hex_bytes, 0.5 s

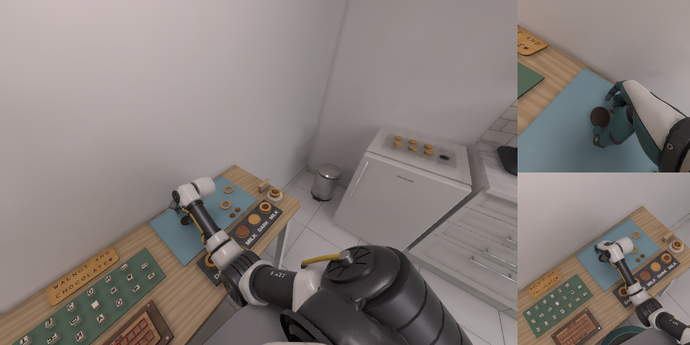R -314 623 436, -14 97 -20, -82 0 58, 39, tips 15 10 115, 15 84 116, 6 44 74, -10 40 66, -22 39 59. Base. Camera 661, 0 65 76, 100 -1 0

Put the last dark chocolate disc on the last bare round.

7A3805924800800800A618038297E47F97C27DA8008007EC8008017F3800800800800800800
